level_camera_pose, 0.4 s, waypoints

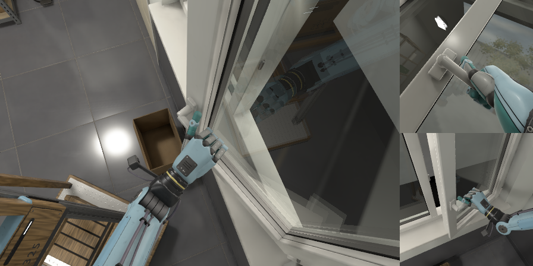R 71 648 188, 60 48 64, 34 -88 33, 0, tips 64 97 78, 21 37 72, 6 36 63, -11 35 71, -29 48 78. Camera 2083, 5 96 28, 100 -5 0
R518662297560548564534412533000t500500500i500500500m500500500r500500500l500500500

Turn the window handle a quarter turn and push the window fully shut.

R520657297566551556529415543000t501499502i500500494m500503494r500499495l500498497
